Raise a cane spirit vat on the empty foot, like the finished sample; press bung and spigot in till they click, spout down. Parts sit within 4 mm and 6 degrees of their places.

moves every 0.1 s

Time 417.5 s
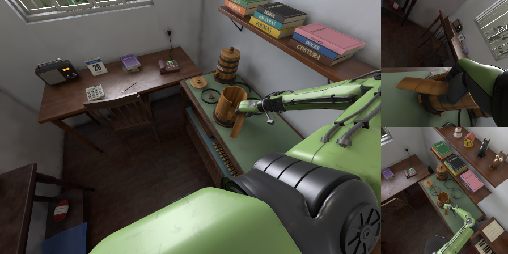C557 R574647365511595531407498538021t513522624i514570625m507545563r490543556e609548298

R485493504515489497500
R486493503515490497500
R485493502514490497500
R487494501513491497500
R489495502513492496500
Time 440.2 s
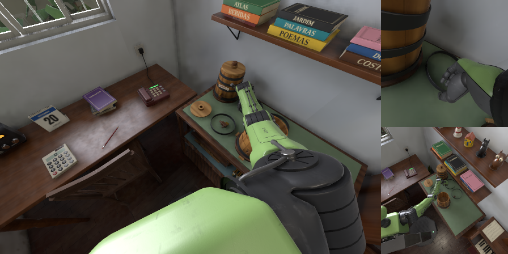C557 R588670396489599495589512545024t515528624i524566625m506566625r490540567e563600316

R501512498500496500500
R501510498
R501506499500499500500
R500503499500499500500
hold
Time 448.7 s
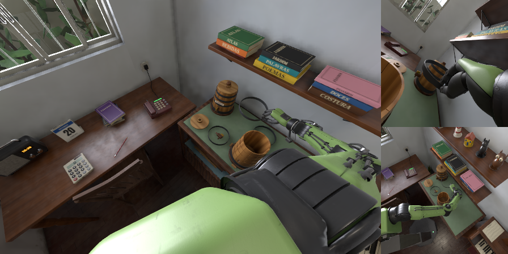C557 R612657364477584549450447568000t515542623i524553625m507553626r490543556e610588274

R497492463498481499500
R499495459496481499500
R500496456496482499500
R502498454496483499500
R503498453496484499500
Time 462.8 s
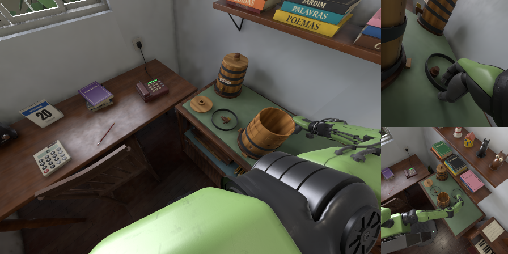C557 R642662348498600509485491599024t515527625i523566625m506567625r490540566e616570275

Rt500506500i500495500m500495500
Rt500506500
Rt500506500i500495500m500495500
Rt500505500i500495500m500495500
Rt500506500i500495500m500495500
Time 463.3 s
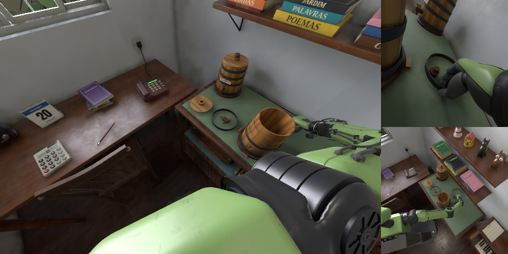C557 R642662348498600509485491599009t515535625i524559625m506559625r490540566e617570275

Rt500506500i500495500m500495500
Ri500495500m500495500
Rt500500499i500495500m500495500
Rt500504499i500499500m500499500
Rt502520492i498493496m499493495r500500499
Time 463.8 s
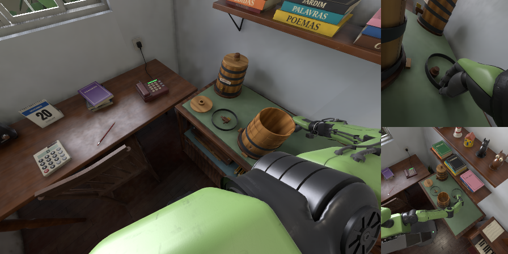C557 R642662348499600509485491599001t515538625i524554626m506554626r490540566e617570275

Rt504536482i497486493m499486491r500500497
Rt506544473i495480489m498480487
Rt506541475r500500497
Rr500500497
hold
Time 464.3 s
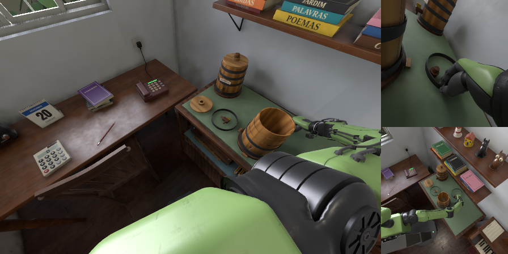C557 R642662348498600509485491599000t516542624i525553625m507554625r490540562e616570275

Rr500500497
hold
Rr500501497
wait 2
R500496500r500501498e500497499
R500490500e500491499
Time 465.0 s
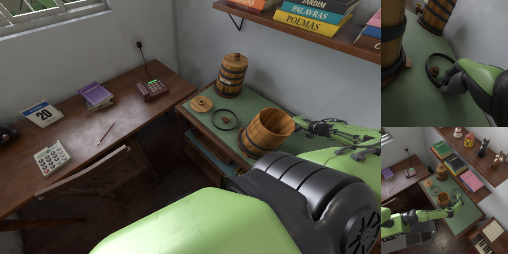C557 R642662348498600509485491599000t516542624i525553625m507554625r490542557e616570275

R499483500e500484500
R499477499e500479501
R499472499e500476502
R499473499e500476502
R499475499e500478500
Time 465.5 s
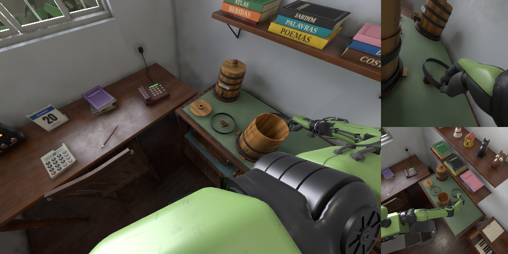C557 R642661348498600508485492599000t516543624i525554625m507555626r490542556e617569276

R499476499t506539476i494479489m497478486r500501500e500479500
R499475499e500479500
R499475499e500479500
R499476499502501499500e500480500
R499477499t507538477i496477488m498477484e500480499
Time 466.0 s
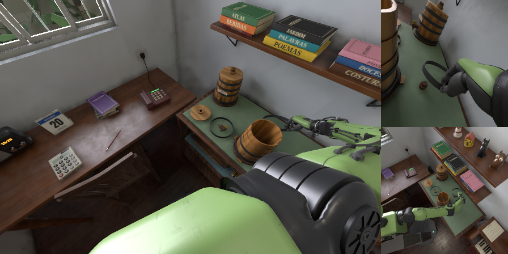C557 R642661348498600508485492598000t515544623i523555625m506556626r490543556e616569276

R499477498e500479500
R498478498e500480499
R498482499e500482497
R499488499e500489499
hold
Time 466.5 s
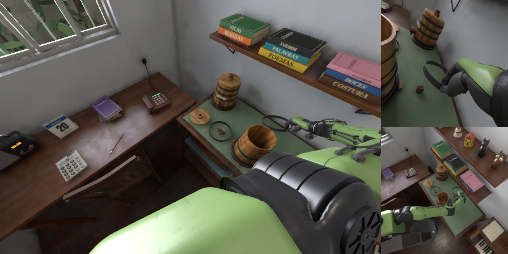C557 R642662347499600509485491599000t515544623i522555625m506556626r490543556e617570275

hold
hold
hold
hold
hold
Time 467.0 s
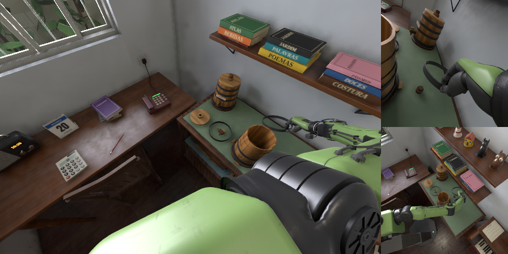C557 R642662347499600509485491599000t515544623i522555625m506556626r490543556e616570275

hold
Rt507537478m498476484
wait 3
R497499500502499502500
R494499499502498505500
R490499498503498507500
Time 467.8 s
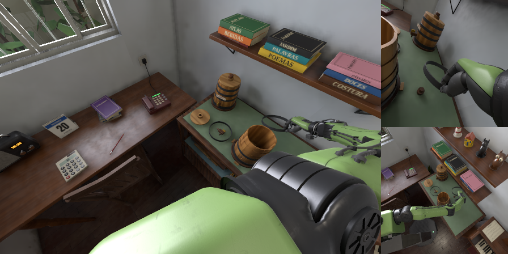C557 R641662347495599510484489598000t515544623i522555625m506555626r490543556e616571274

R487499498504497509500
R485498497505496510500
R484497497505495510500
R485496497504495509500
R487496498504495507500
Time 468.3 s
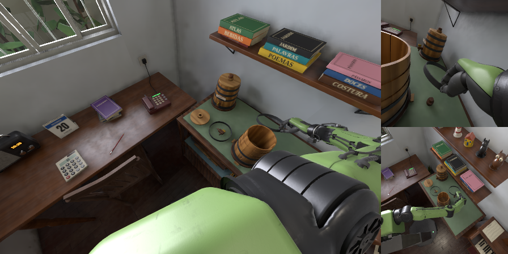C557 R632661346477596516479479596000t515544623i522555625m506555626r490543556e615576272

R490496498504496505500
R492496499503497504500
R495497499502498502500
R497498499501498501500
Rt506536479i496477488m498476483
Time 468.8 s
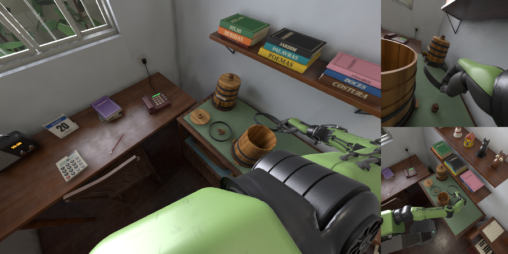C557 R628660346470594518475474593000t515544623i522555625m506555626r490543556e615578272

hold
hold
hold
Ri494478489
hold
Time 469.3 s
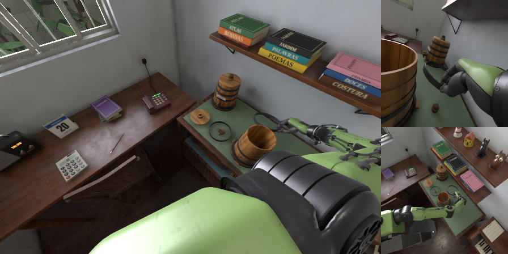C557 R628660346470594518475474593000t516543624i524555625m506555626r490543556e615578272

hold
R500497500
R500491500e500492500
R500482500e500483500
R499476500e500477501
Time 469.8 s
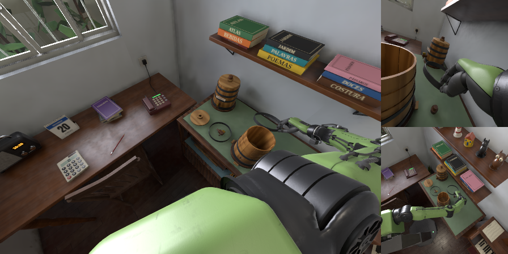C557 R629659346470594518475474593000t516543624i525555626m506555626r490543556e615578272

R499474499e500477501
R499476499e500478501
R500481500e500480499
R500489500e500489499
hold
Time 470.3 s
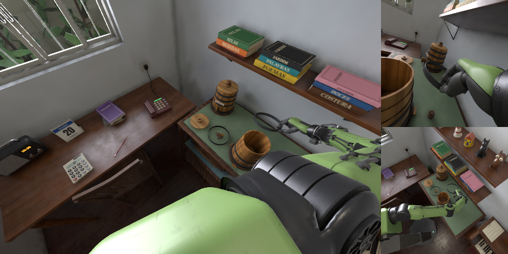C557 R629659346470594518475474593000t516543624i525555626m506555625r490543556e615578272

hold
hold
R500499500
Rt506535480i493477488m498475482
R497498499501499501500
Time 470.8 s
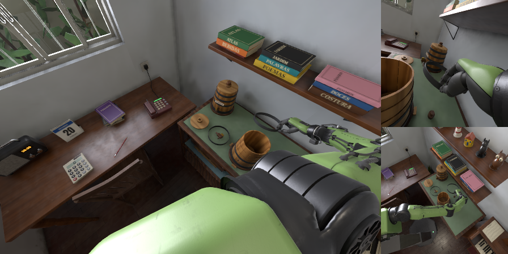C557 R628659346470594518475474593000t516543624i525555626m506555625r490543556e615578272

R493497498503496502500
R489495497504492502500
R486494495505489501500
R485493492506487501500
R485494488507485500500
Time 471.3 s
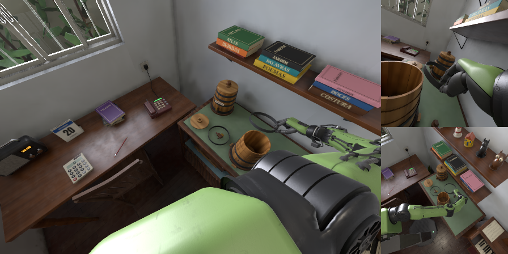C557 R622657343465591519459466584000t516543624i525555626m506555625r490543556e615578272

R487494486508484498500
R488495485509484498500
R489496484509484497500
R489496482508484497500
R490496481508484498500
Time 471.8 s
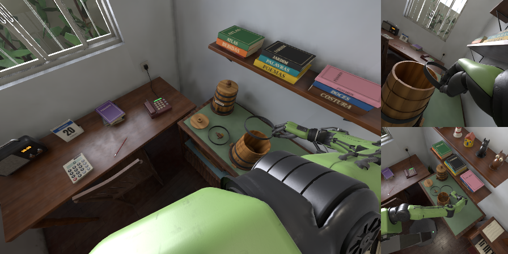C557 R616655335463590522433458561000t516543624i525555626m506555625r490543556e615577271

R491496480508485498500
R493497479506486499500
R494497478505488499500
R495498479503490500500
R496498482501492501500
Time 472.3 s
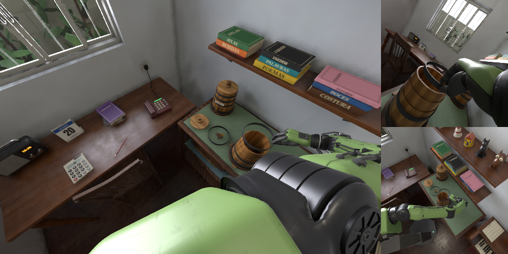C557 R612655323460589522421455541000t516543624i525555626m506555625r490543556e616576269

R498498487501494501500
R499498492500496501500
R499499496
Rt505535481i493476487
R499498499500500501500
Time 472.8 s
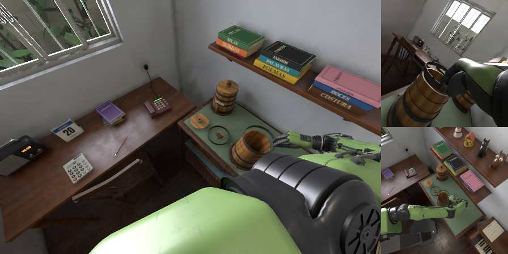C557 R612654320459589520419454537000t516543624i524555625m506555625r490543556e617574268

hold
hold
R500499500
hold
hold
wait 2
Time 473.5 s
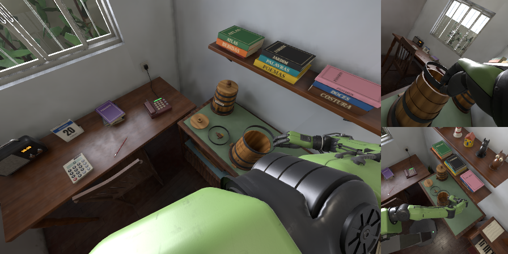C557 R612654320458589520419454537000t516543624i524555625m506555625r490543556e617574268

R499499500499499499500
R499499501498499498500
R499499502498499497500
R499500502498498497500
R499501500498499497500
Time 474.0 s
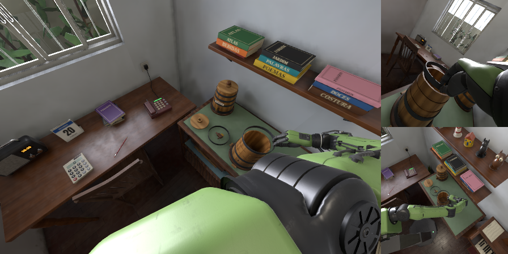C557 R612654321462591516416459536000t516543624i524555625m506555625r490543556e617572270

R498503500499500498500
R499503499499500498500
R499503499
R499504499500501500500
R499504499501502500500
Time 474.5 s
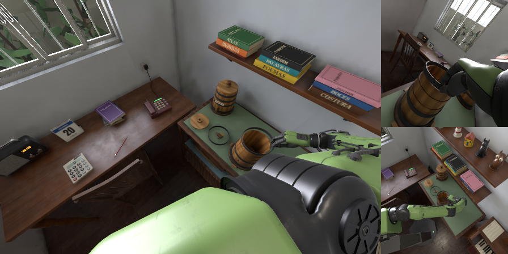C557 R612656321465593514415463538000t516543624i524555625m506555625r490543556e618571270

R500503499501502500500
R499502498500502500500
R499503497500502501500
R500504497500502501500m498475481
R500504498501502500500
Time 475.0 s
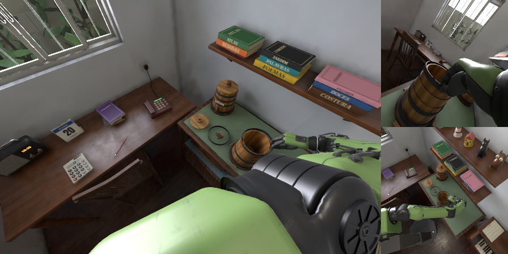C557 R612659320466593516417463541000t516543624i524555625m506555625r490543556e618572268

R500504498501502500500
hold
hold
hold
hold
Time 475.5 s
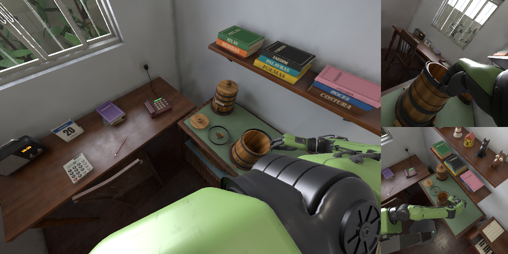C557 R612660319467593517417463542000t516543624i524554625m506555625r490543556e617573267

hold
hold
R499500500500500500500t503519492i497487494m499486492
Rt501500500i500499500m500499500
Rt500498500i500501500m499501500
Rt499498500i500503500m498502500
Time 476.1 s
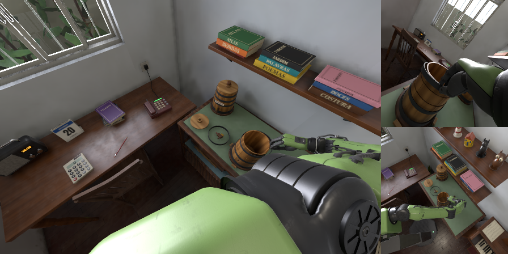C557 R612660319467593517417463542002t516540625i525556626m507557626r490543556e617573267

Rt499497500i500504500m499503499
Rt500492499i500508499m500507499r500499502
Ri499505500r500498506
Rt500494500m500503500r500497507
Rr500498506
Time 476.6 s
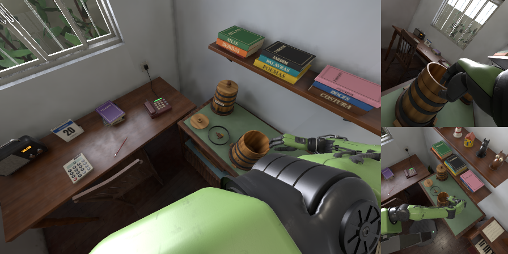C557 R612660319467593517417463542016t516532624i524563626m507563625r490540562e617573267

Rr500499504
Rr500500503
hold
hold
R502492499499498502500t499496500i500504500m500504500
R504485500499497504500
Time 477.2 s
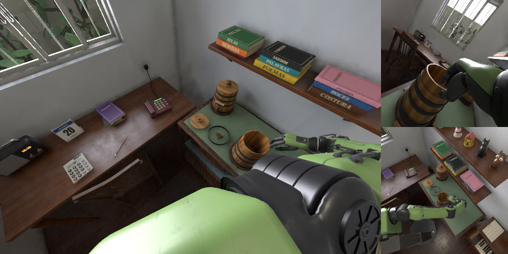C557 R612658319465592516417461541020t515530624i524564626m507564625r490540566e617573268

R503489509499501503500i500503500
R502497521500507500500
R500504534503511498500
R496509542506514496500
R491510546509513495500
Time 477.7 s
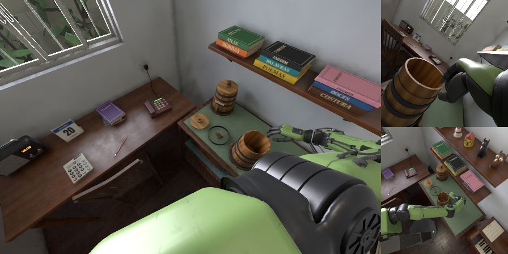C557 R612658336470592526424461552024t515527624i524566626m507566625r490540566e616575270

R486508547512510494500
R478506545515507493500
R470504541516503493500
R463502535514502494500
R457501530512502495500
